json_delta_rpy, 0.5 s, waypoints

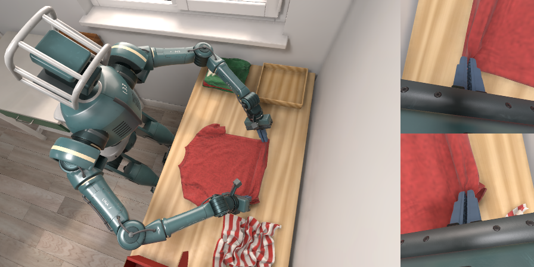R 632 -135 27, 44 40 -80, 89 -10 44, 3. L 647 151 30, 44 -40 -80, -89 -9 -45, 3. Base. Camera 627 -311 1045, -25 37 -89, 94 29 -14

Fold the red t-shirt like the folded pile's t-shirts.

{"right": {"position": {"x": 12.4, "y": -0.4, "z": -5.3}, "rotation": {"roll": -0.1, "pitch": 7.6, "yaw": 1.7}, "grip": 0.02}, "left": {"position": {"x": 12.7, "y": -0.1, "z": -4.8}, "rotation": {"roll": 0.5, "pitch": 7.3, "yaw": -1.5}}, "base": {"forward": -0.1, "left": 0.0, "turn_left": 0.0}}
